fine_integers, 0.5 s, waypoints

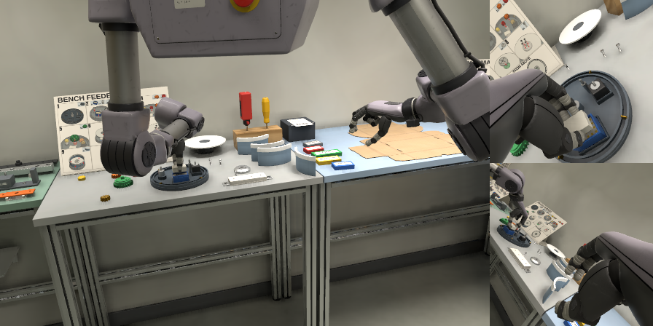R 429 -220 177, 25 51 -83, 37 74 56, 40, tips 15 19 124, 23 74 126, 5 75 125, -11 40 66, -27 37 60. L 403 335 70, 0 0 -100, -86 -50 0, 21, tips 15 -29 124, 22 -65 125, 5 -65 125, -12 -42 56, -28 -40 51. Base. Camera -702 -228 503, 90 28 -34, 28 -96 -6
42946,-22029,17731,6541,28067,8667,4007,1484,1932,12448,2292,7413,12570,500,7464,12512,-1129,3997,6620,-2702,3750,5963,40335,33542,6996,-27215,15649,14,2112,1466,-2903,12384,2209,-6520,12516,500,-6510,12496,-1171,-4224,5602,-2763,-3959,5080,0,0,0

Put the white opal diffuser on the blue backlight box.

42998,-22017,17746,6540,28068,8677,4055,1453,1873,12459,2303,7427,12572,500,7499,12521,-1129,3993,6555,-2703,3749,5971,40185,33510,6660,-27245,15713,-344,634,1786,-5644,11334,2110,-5030,12022,500,-5235,11918,-1154,-4181,5617,-2730,-3929,5157,-4,-2,0
